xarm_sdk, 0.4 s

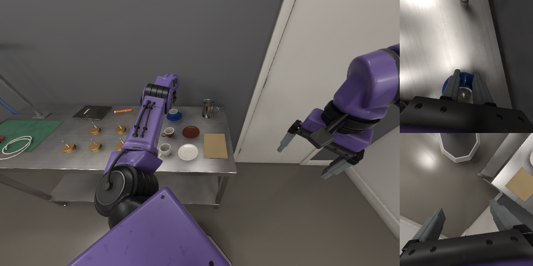R 424 11 324, 0 0 -100, 0 100 0, 94. L 464 756 74, -12 32 -94, 93 35 0, 28. Camera 106 59 614, 48 50 -73, 72 -69 0
right.set_servo_cartesian([424.0, 11.4, 323.7, -180.0, 0.0, 180.0])
right.set_gripper_position(850)
left.set_servo_cartesian([463.8, 755.9, 74.3, -179.9, -19.9, 110.8])
left.set_gripper_position(253)

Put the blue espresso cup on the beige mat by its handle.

right.set_servo_cartesian([423.9, 11.0, 323.8, -180.0, 0.0, 180.0])
left.set_servo_cartesian([461.3, 762.8, 44.5, -180.2, -20.0, 110.8])
